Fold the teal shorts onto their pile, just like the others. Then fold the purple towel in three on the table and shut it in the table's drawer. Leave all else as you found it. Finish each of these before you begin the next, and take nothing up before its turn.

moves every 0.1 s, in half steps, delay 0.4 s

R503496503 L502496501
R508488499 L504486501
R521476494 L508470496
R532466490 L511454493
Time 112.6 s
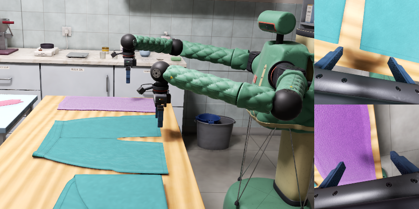C516 R466618760500600500493500600110e538580864 L509631622500600500493500600110e625591573

R539458488 L515446492
R540454487 L515444492
R543452486 L515442489
R547450485 L515434489
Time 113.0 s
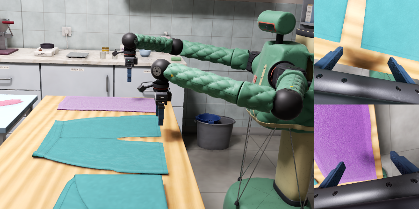C516 R469615759500600500493500600110e538579864 L510627621500600500492500600110e626590573

R548446483e500476487 L516430490e493480502
R551442483e500472487 L517428489
R557440482e502464486 L519422487
R558438481e509440486 L522422487
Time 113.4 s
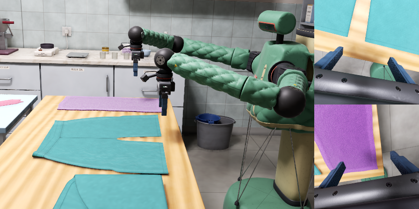C516 R477606756500600500493500600110e539575864 L513615618500600500492500600110e627588572

R558436478e510440485 L520420485
R558434481e504462483 L521418484
R561434481e504462480 L520416485
R558436481e514438483 L519418487
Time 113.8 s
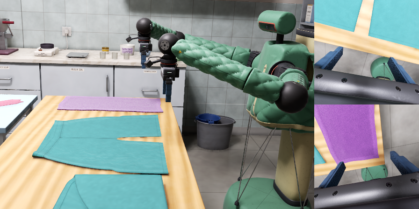C516 R489594752500600500493500600110e540568864 L516599615500600500493500600110e629583572

R555438481e515438482 L519422487e494466508
R553442484e508460481 L520428488e505448507
R553444484e504472480 L517426489e509438508
R554442483e507470477 L517426489e508432509
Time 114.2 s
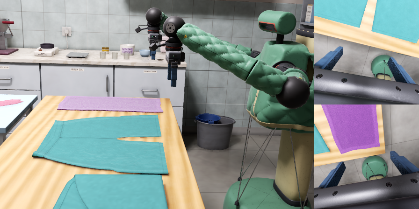C516 R499582748500600500493500600110e543555863 L520585612500600500492500600110e629579572

R552442481e518444479 L517428489e512434513
R555440481e524438478 L519424487e514432514
R557438482e516452477 L522422487e514432517
R555440481e509468474 L522422487e513432519
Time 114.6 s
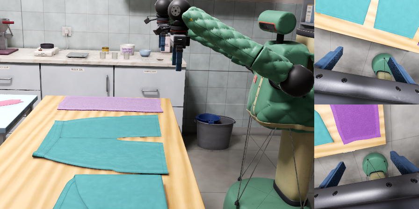C516 R512568743500600500493500600110e547543861 L524567608500600500492500600110e632568573

R552440481e508470472 L517422489e513428522
R551442483e508472472 L517428489e512432523
R550446484e508476472 L516432490e511438525
R547448485e509476474 L516434490e509442526
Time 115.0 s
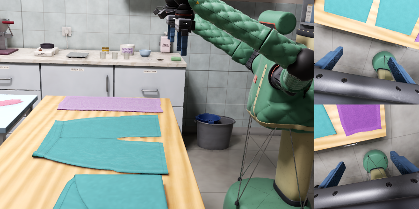C516 R524555738500600500493500600110e552531858 L528551605500600500492500600110e637554575

R544452488e516466477 L518436491e508444525
R542456488e528450482 L515442492e508450525
R537462490e527456481 L514450493e503454524
R532464490 L512456495e502460523
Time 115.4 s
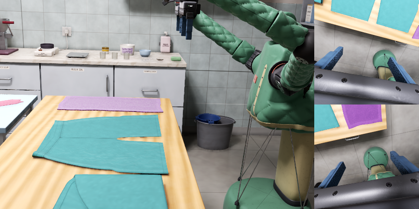C516 R535543734500600500493500600110e556523854 L531537602500600500492500600110e642539580

R519476495 L507470498e496474517
R508490499 L502486501
L500496503
hold
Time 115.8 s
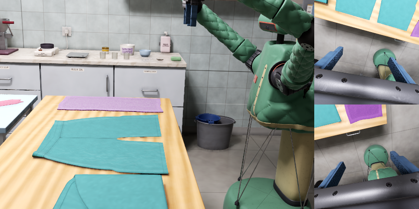C516 R543535731500600500493500600110e562513852 L534525599500600500492500600110e646528585

hold
hold
R505496504 L505494504
R505494507 L505494507
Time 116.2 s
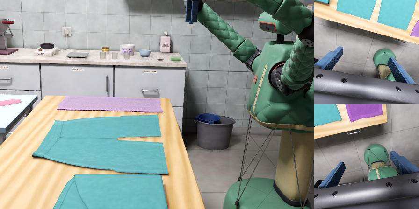C516 R544533730500600500493500600110e563511850 L534523599500600500492500600110e647524587

R505494507 L505494507
hold
hold
L503496503
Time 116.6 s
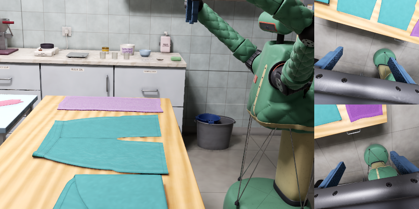C516 R545533730500600500493500600110e563511851 L535522599500600500492500600110e647524586

hold
L504498495
L505506481500500503500
L507514467500500506500
L509518455500500506500
L508520450499500504500e497540479
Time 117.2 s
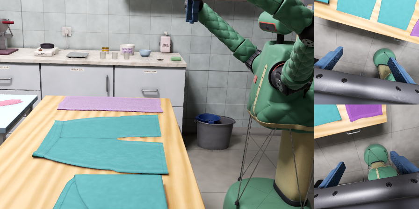C516 R545532730500600500493500600110e563511851 L535522599500600500492500600110e647524586

L508522447498500506500e500540479
L509526442499500507500e504544477
L511524441499500507500e499550476
L510528435499500507500
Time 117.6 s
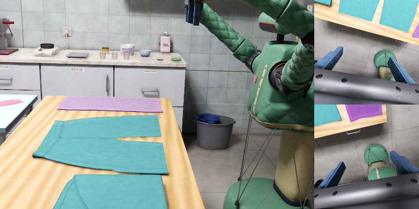C516 R545532730500600500493500600110e563511851 L536525592497600500492499600110e649529583

L511530431499500507500
L512530429499500507500
L512532427498500509500
L511534425498500509500e512532486
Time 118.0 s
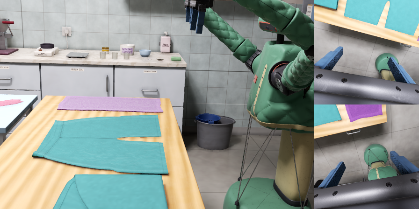C516 R545532730500600500493500600110e563511851 L537531579493600500493500600110e651539578

L510534422498500509500e509536486
L512530424498500509500e499542486
L513534422499500507500e502540488
L512534421499500507500e506528492
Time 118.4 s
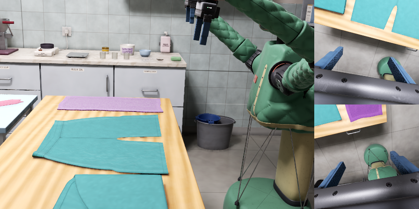C516 R545532730500600500493500600110e563511851 L539539563487599499493500600110e655548573

L512532424498500509500
L512532424498498509500
L512532424499498510500
L511530425498500509500
